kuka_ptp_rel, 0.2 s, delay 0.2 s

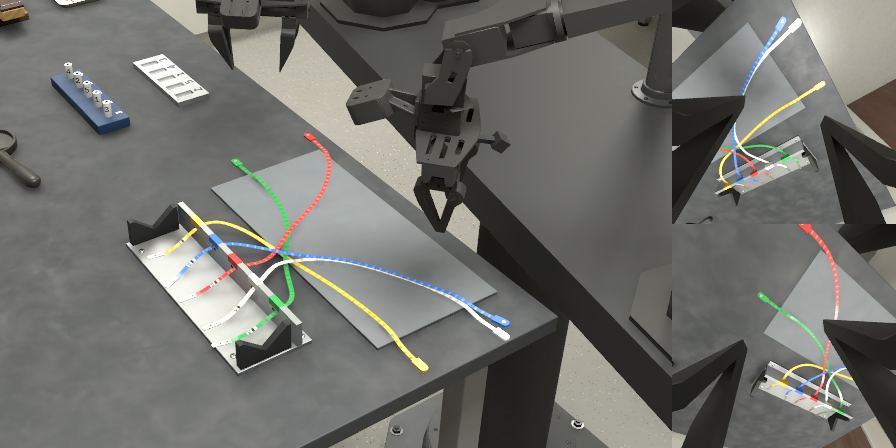R joints 44 32 62 0 86 -16, 424 -112 180, 0 1 -100, -87 49 0, 66. L joints 32 -2 112 0 70 -6, 344 295 178, 1 -1 -100, 62 79 0, 65. Camera 842 1137 859, -32 -74 -59, -92 39 1

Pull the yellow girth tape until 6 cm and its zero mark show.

R: PTP_REL {A1 0.00, A2 -0.01, A3 0.00, A4 0.00, A5 0.32, A6 -0.16}
R: GRIP(65.2)
